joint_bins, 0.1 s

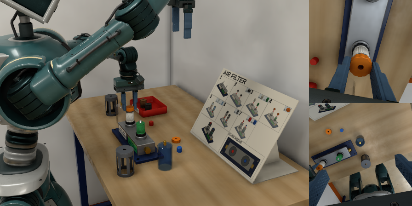R joints 124 5 -86 52 -66 115 -126, 479 -27 477, 0 0 -100, 0 -100 0, 110. L joints 73 65 -78 128 -97 92 161, 351 245 138, -1 0 -100, -99 -14 1, 33. Torso joints 454. Base. Camera 156 -1096 674, 20 91 -36, 98 -22 -1

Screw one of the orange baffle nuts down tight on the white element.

128 128 128 128 128 128 128 255 127 128 127 127 127 127 127 3 128 128 128 128
